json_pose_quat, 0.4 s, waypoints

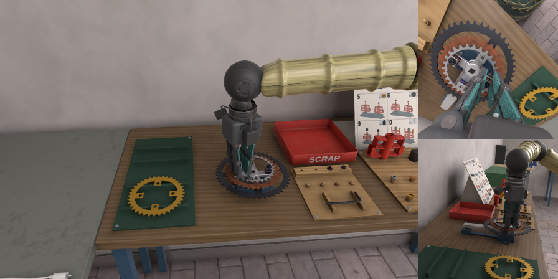R 671 12 94, 0 0 -100, -18 98 0, 15. Camera 119 229 558, 81 -20 -55, -25 -97 -2
{"arm": {"position": [0.671, 0.012, 0.094], "rotation": [0.001, -0.092, 0.996, -0.001], "gripper": 0.015}}

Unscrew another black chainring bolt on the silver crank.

{"arm": {"position": [0.673, 0.024, 0.094], "rotation": [-0.001, 0.330, 0.944, 0.002]}}
